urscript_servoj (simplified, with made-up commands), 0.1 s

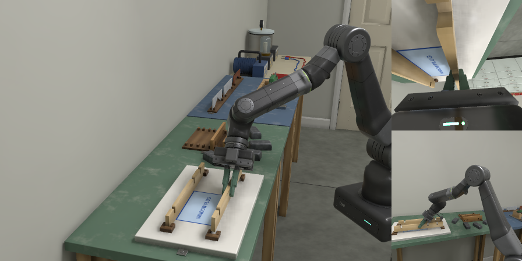R joints 2 39 71 43 51 -75, 689 43 60, 41 51 -75, -78 63 0, 9. Torso joints 375. Base. Camera 1218 1062 673, -36 -86 -35, -92 39 1
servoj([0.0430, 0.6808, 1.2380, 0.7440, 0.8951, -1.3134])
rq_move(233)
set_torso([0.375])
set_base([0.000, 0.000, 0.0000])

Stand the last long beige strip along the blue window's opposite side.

servoj([0.0465, 0.6945, 1.2451, 0.7596, 0.8811, -1.3375])
rq_move(254)
